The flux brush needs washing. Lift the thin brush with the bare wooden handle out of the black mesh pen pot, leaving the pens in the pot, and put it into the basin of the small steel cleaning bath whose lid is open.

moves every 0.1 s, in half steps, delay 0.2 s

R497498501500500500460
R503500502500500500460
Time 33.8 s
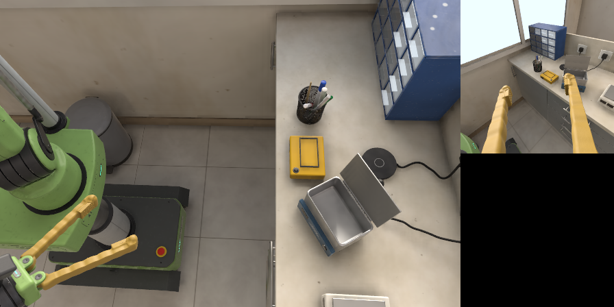C565 R440645287564540566575489435096e333581364

R519504507499502502460
R544510517498502503460
R568516526497504505460
R584520538496506507460
R589522550496508507460
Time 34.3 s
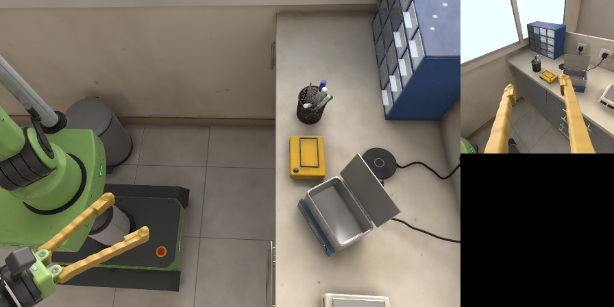C565 R449647290563543565574490434071e332581362

R586522558495508509466
R582522562495508509500
R577524571493508508500
R572524575494508506500
R567524579495510509500
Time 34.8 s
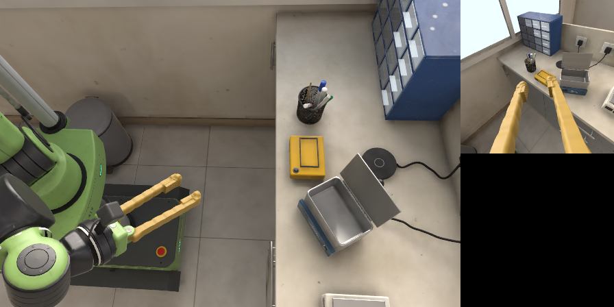C565 R470653304563550560572493431030e329581358

R562524583495510509500
R557526587495508509500
R554526590495508509500
R549528590494510510500
R543528595494510510500
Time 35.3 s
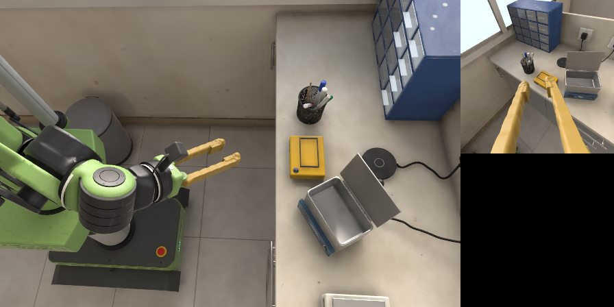C565 R489661327561559552567496426028e324581353

R543528595494510510500
R542530594494510510500
R541532596493510512500
R541534596493508512500
R544536594493508512500
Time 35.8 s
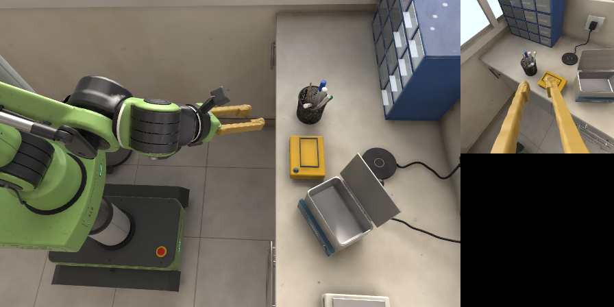C565 R500669349559568544561498421028e325581348

R545538592495510513500
R547540589495510513500
R552542584496508511500
R557544580494508510500
R559546577494508510500
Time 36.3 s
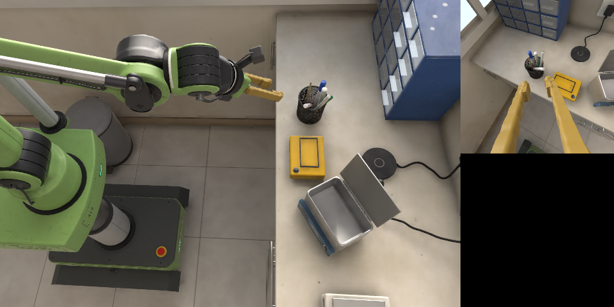C565 R514681375553578533554500416028e345579344

R560550571496506511500
R557554561497506510500
R547546546496504507500
R528534531498502503500
R513518513
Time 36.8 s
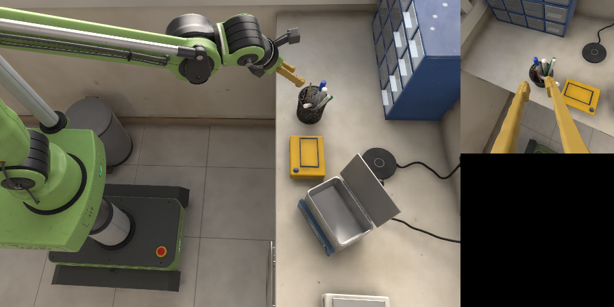C565 R530695391548584526548500412028e369582349

R502506504
hold
hold
hold
hold
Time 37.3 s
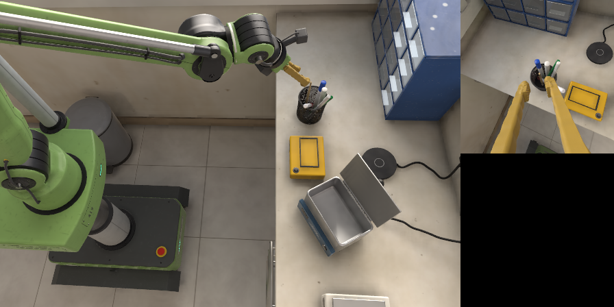C565 R531697393547584526548500412028e373583350

hold
R496494500
hold
hold
hold
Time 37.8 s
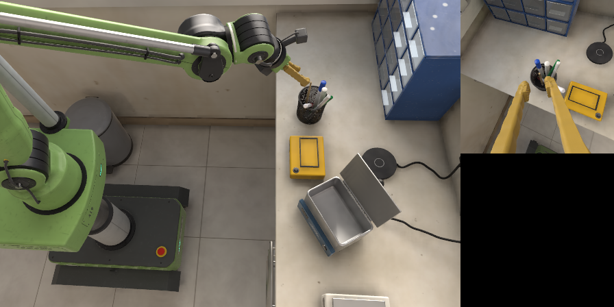C565 R531697393547584526548500412028e372583350

R505508503
R511520504
R520536505
R524544507
R527550509
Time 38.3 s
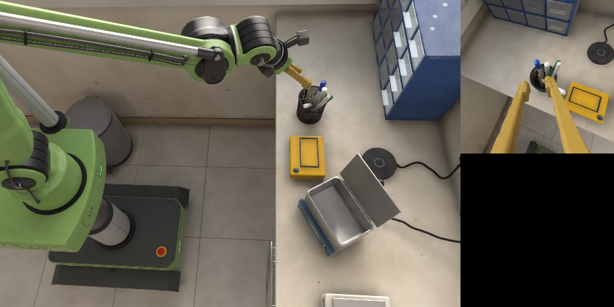C565 R534701394547584526548500412028e377584351

R526548511
R522540511
R517530510
R509520508
R504510505
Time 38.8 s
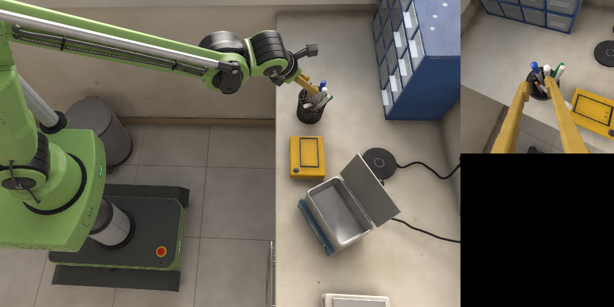C565 R541713396547584526548500412028e388589354

R501504503
R500500500
hold
hold
R497496501500500500472
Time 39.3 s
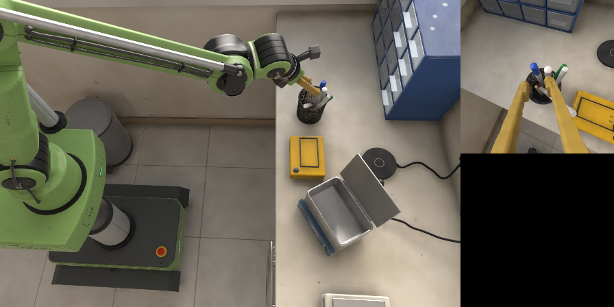C565 R542715397547584526548500412028e390589354

hold
hold
hold
hold
hold
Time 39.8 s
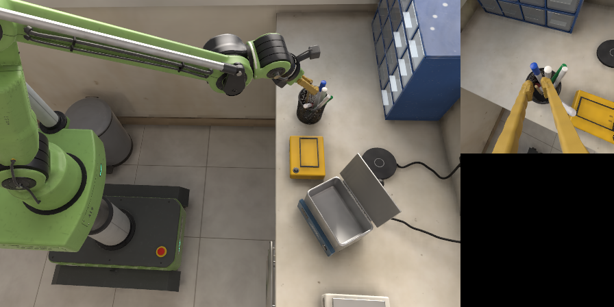C565 R541715397547584526548500412006e390589354

hold
hold
hold
R499488502
R497476501
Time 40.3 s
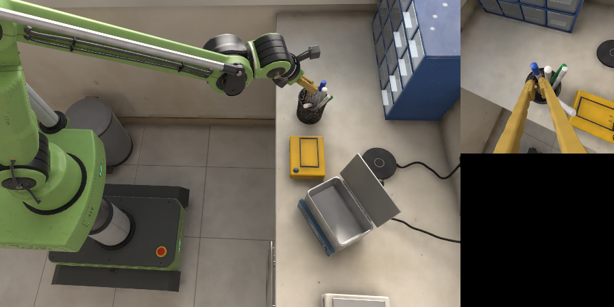C565 R541715397547584526548500412005e390589354

R498456499
R498438499
R497422501
R497412501
R499410502
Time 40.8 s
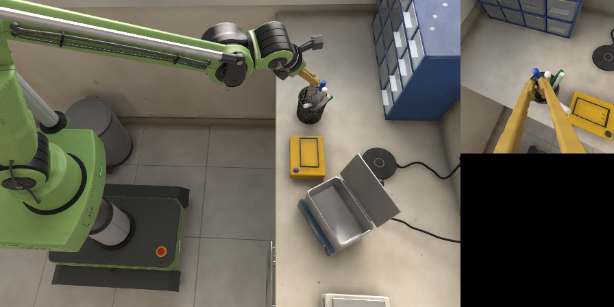C565 R541703397547585526548500412005e384587353

R500408500
R497408501
R497410501
R499426502
R500446500
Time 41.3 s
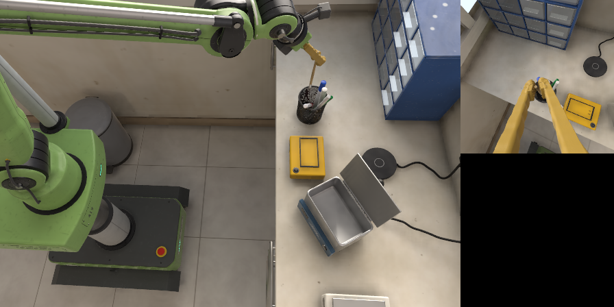C565 R541680397547585526548500412005e375584351

R500470500
R497488501
hold
hold
R496496486497498498500
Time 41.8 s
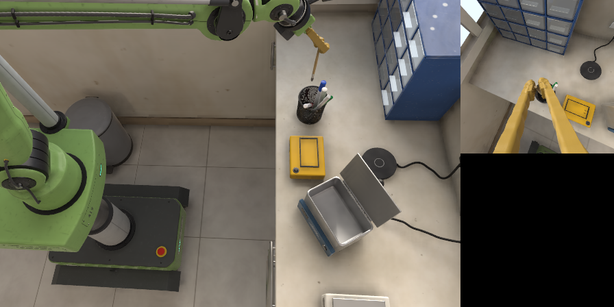C565 R542673397547584526548500412005e373583350

R498494471493492496500
R498492448488484493500
R497490431483478490500
R497490419478476487500
R496490416475476487500
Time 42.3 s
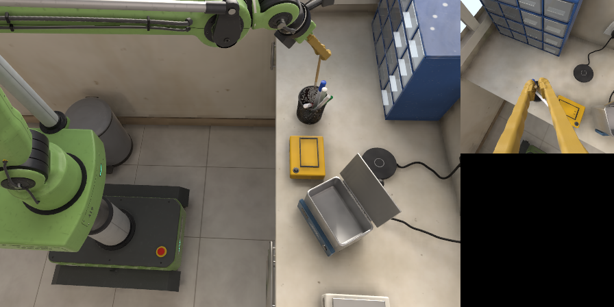C565 R542672389548584525555493417005e371583349

R498490417475474487500
R499490416477474488500
R500492418476474490500
R499492420474474489500
R497492422474476489500
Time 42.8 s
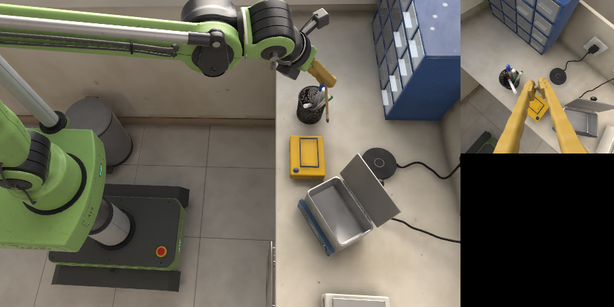C565 R541670367552583520571471436005e366582346

R496494421473476491500
R499498420473474491500
R499500420475474492500
R497500422474476494500
R497504422472476493500
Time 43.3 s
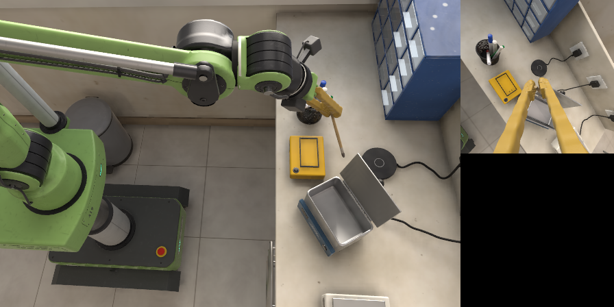C565 R541670344556582513580451466005e364581343

R497508422472476493500
R497512422473476495500
R499524427473476495500
R498538433473476495500
R495554453472476497500
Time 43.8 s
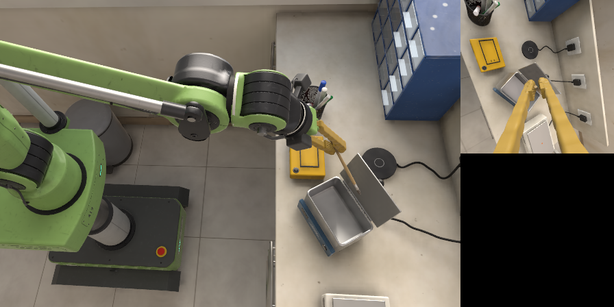C565 R541673324558581506582442498005e365582340

R497568477472476497500
R500578493472476497500
R497574498475478499500
R497558501483486501500
R497538501492494502500
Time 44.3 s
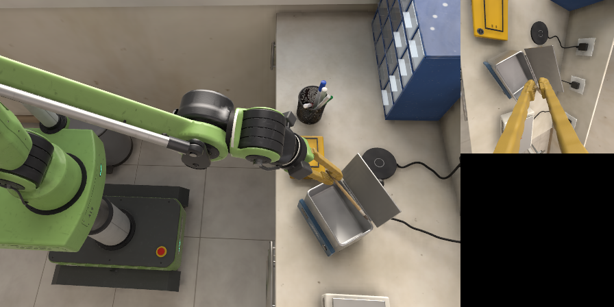C565 R541692318560580500576443530005e371583339

R497518501497498501500
hold
hold
hold
R498510499
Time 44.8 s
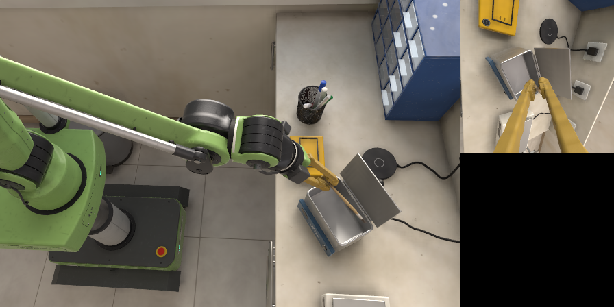C565 R541697318560580498576445534005e374584339

R500526500
R500546500
R500556500
R500558500
R501554498
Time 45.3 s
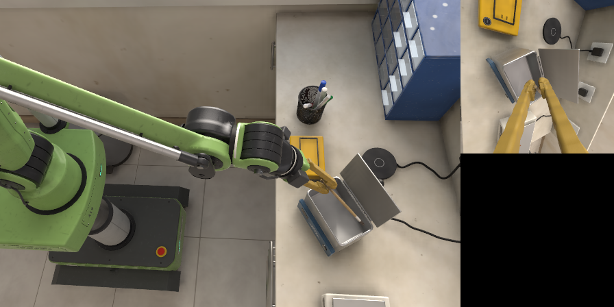C565 R542706318560580498575444534005e379585338

R501544498
R501534498
R501522498
R498510499
R498502499
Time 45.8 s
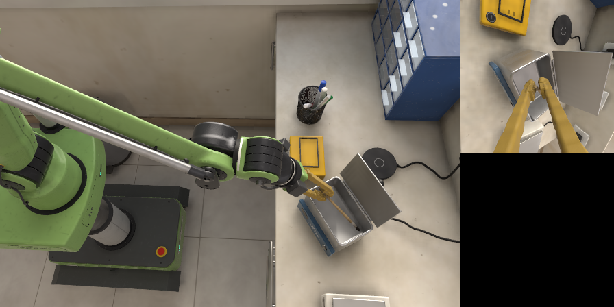C565 R542717317560580498576444534005e386587337

hold
hold
hold
R497498501500500500518
hold
